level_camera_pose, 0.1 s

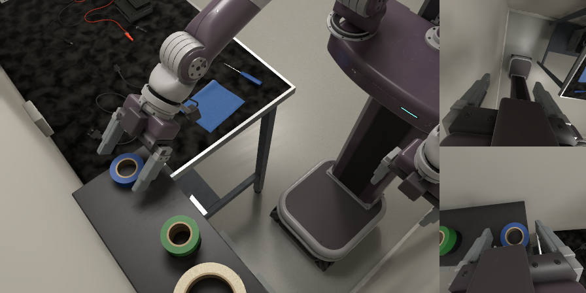R -191 573 296, -55 65 -53, -70 -1 72, 94. L 307 617 249, 0 100 0, -64 0 77, 94. Camera 606, -3 86 50, 100 3 0
R452643324445565447430499572094 L577654312500600500436500577094

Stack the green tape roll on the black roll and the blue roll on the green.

R452645324445565447430499572094
